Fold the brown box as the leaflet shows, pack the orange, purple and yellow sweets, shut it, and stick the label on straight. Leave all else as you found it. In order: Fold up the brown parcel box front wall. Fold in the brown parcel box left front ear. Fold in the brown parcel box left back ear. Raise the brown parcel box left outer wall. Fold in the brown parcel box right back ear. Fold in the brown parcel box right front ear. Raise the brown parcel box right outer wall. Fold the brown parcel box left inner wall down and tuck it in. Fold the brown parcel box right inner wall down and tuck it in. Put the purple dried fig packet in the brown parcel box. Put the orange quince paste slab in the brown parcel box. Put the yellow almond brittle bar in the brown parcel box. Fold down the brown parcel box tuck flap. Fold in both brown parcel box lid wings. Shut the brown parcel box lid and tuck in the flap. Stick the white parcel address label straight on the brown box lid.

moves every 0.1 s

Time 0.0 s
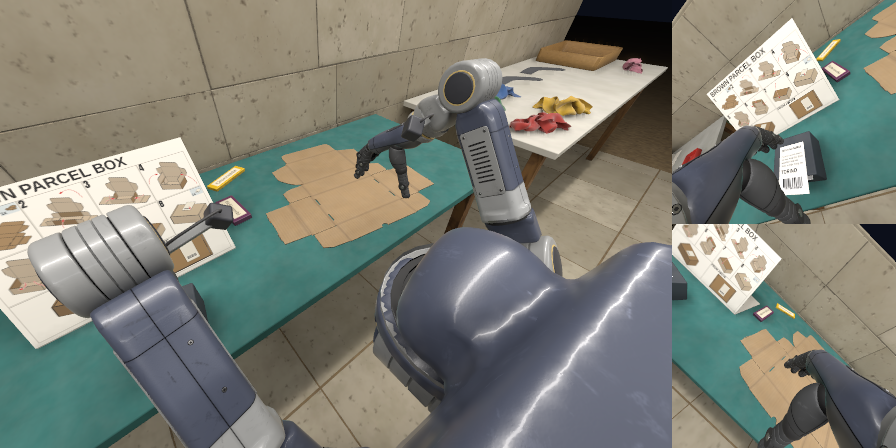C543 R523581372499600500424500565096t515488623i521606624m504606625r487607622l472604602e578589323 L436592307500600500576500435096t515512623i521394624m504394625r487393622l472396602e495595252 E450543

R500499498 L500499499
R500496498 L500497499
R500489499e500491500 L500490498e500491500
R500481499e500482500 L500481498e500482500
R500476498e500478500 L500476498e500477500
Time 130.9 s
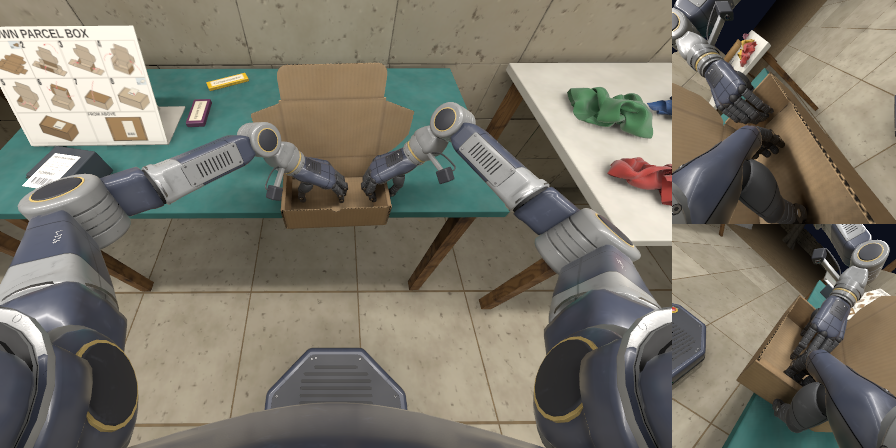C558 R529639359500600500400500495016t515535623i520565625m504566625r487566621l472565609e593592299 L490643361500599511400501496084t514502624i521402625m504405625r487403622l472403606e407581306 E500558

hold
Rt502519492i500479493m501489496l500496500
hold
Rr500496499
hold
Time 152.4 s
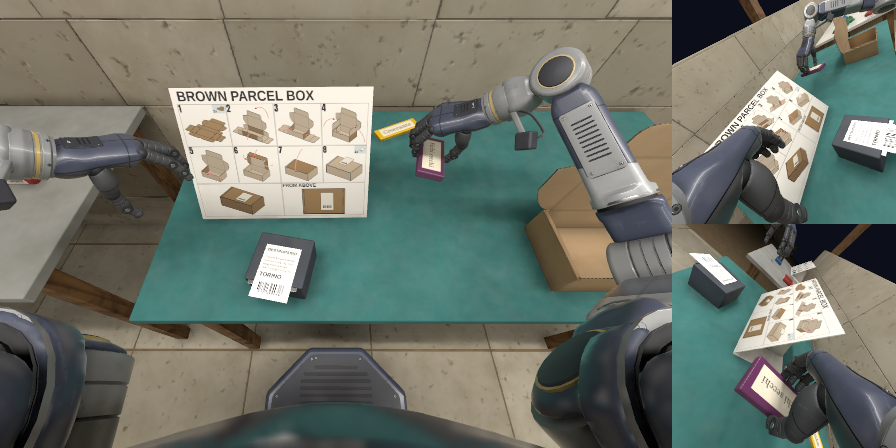C558 R553605361493599514404489527053t515513624i521580625m503581626r487576622l473576609e609585286 L424591325519598506430518431085t515503624i521403625m504403625r487403622l472403606e373566234 E500558

R526481454494517506500e523508454
R526482454494517506500e519508453
R527482454494518506500e514508452
R527481454494518506500e510507452
R526481455495517506500e507505454
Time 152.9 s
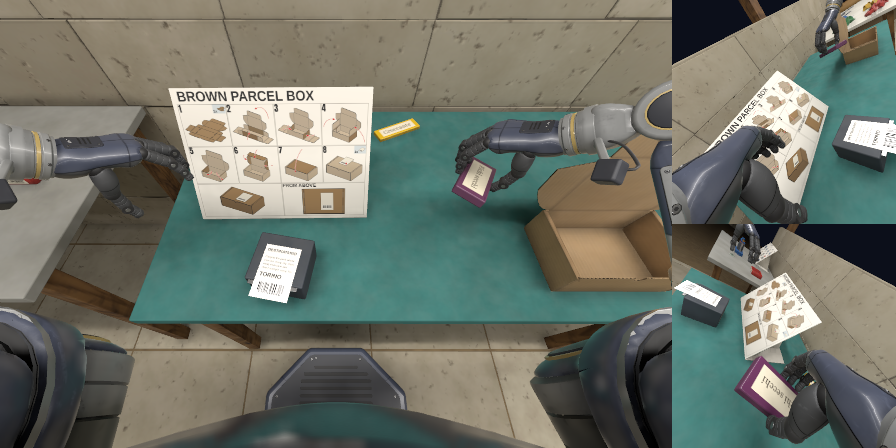C558 R567595336485599508420483558053t515513624i521580625m503581626r487576622l473576609e618589260 L424592325519598506430518431085t515503624i521403625m504403625r487403622l472403606e373566234 E500558

R522485462495514505500e504504461
R517488471496511504500e501502471
R510493484497506502500
R503497495499502501500
Rt499521497m501492498
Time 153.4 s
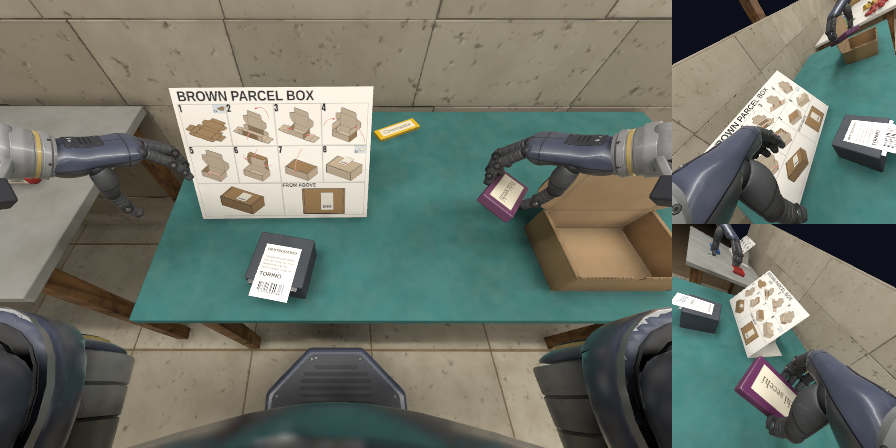C558 R573591326481598506430482569053t515513624i521580625m503581626r487576622l473576609e619591247 L424591325519598506430518431085t515503624i521403625m504403625r487403622l472403606e373566234 E500558

hold
hold
hold
B499501499
B498506495
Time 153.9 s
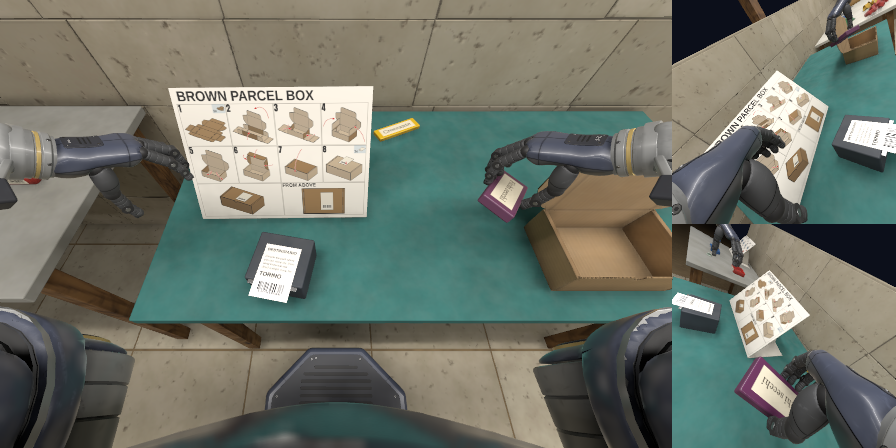C558 R573591326481598506430482569053t514513624i521580625m504581626r487576622l473576609e619591247 L424591325518598506430518431085t515503624i521403625m504403625r487403622l472403606e373566234 E500558

B495513490
B492520485
Rt502521497i500488499 B490526481
B488532476
R499499499 B486538471
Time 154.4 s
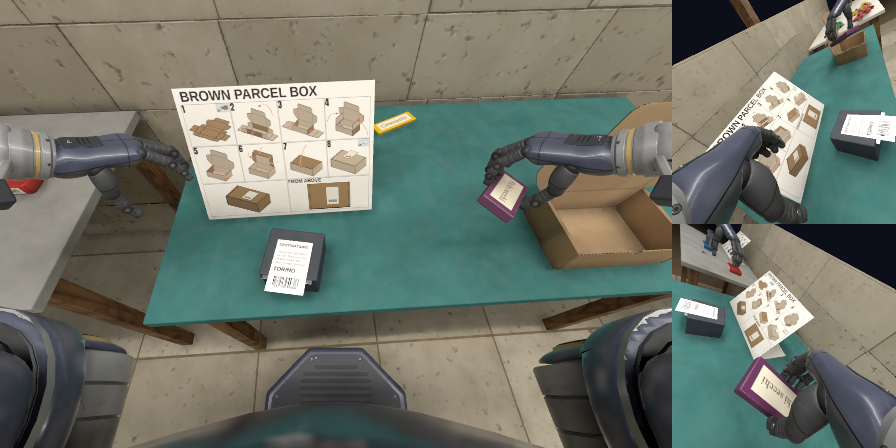C558 R573591326481598506430482569053t514513624i521580626m504581626r488576622l473576609e619591247 L424591325518598506430518431085t515503624i521403625m504403625r487403622l472403606e373566234 E500558

B484543466
B483548462
B481553459
B480558457
B479561454
